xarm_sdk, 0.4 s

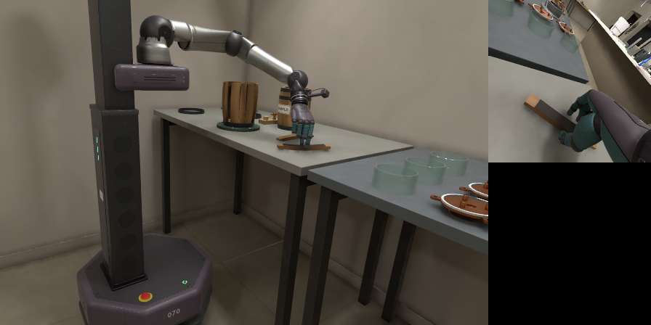R 440 -387 825, 0 0 -100, -50 -86 0, 21, tips 15 22 124, 15 72 126, 7 44 73, -10 41 65, -21 39 59. Base. Camera -386 -1122 1073, 58 76 -29, 80 -59 6
arm.set_servo_cartesian([439.7, -387.1, 825.2, -180.0, -0.2, -30.3])
arm.set_gripper_position(184)
arm.move_thumb(15.2, 21.9, 124.5)
arm.move_index(15.4, 71.7, 125.7)
arm.move_middle(6.5, 43.6, 73.0)
arm.move_ring(-9.7, 41.1, 64.6)
arm.move_little(-21.2, 39.0, 58.9)
base.move(0.0, 0.0, 0.0)

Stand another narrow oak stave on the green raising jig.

arm.set_servo_cartesian([443.2, -356.0, 875.3, -180.1, -2.3, -23.2])
arm.set_gripper_position(181)
arm.move_thumb(15.2, 22.0, 124.5)
arm.move_index(15.3, 72.2, 125.0)
arm.move_middle(6.5, 43.3, 74.1)
arm.move_ring(-9.7, 41.0, 66.1)
arm.move_little(-21.5, 39.1, 59.4)
